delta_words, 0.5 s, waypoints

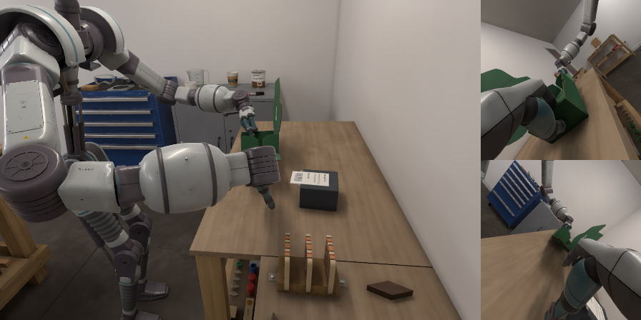R 53 486 777, 26 90 34, -9 -33 94, 72, tips 21 -6 153, 22 117 156, 8 54 93. L 30 515 1219, 28 79 -54, -3 57 82, 0, tips 19 -51 151, 25 -74 155, 9 -56 78. Base. Camera 559, -3 45 89, 100 6 0

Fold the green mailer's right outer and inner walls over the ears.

R right 1 up 3 away 33 tipnear 2 cw 1 close 1t500502500i500505498m500499500 L down 16 near 10 tipaway 9 tipleft 1t505489496i503518493m500501500 B500500500
